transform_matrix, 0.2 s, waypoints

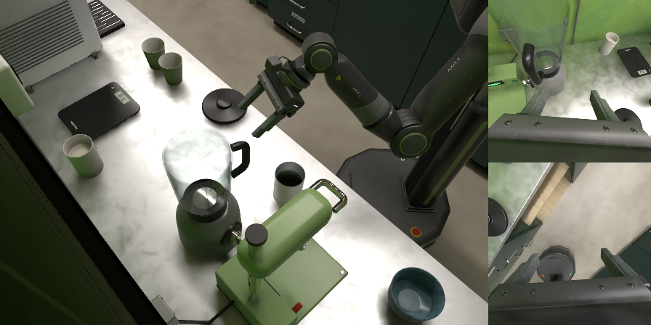R 641 -235 239, 0 0 -100, 0 -100 0, 110. L 619 358 306, 64 27 -71, 43 -90 4, 74. Camera 593 963 1034, 4 -55 -83, -100 -6 -1
right matrix: 1.000 0.000 -0.002 0.641 0.000 -1.000 -0.002 -0.235 -0.002 0.002 -1.000 0.239; gripper: 0.110
left matrix: 0.633 0.429 0.645 0.619 0.334 -0.902 0.272 0.358 0.699 0.043 -0.714 0.306; gripper: 0.074

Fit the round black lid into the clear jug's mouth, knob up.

right matrix: 1.000 0.000 -0.001 0.641 0.000 -1.000 -0.001 -0.234 -0.001 0.001 -1.000 0.239
left matrix: 0.707 0.361 0.608 0.656 0.330 -0.929 0.168 0.323 0.625 0.081 -0.776 0.287
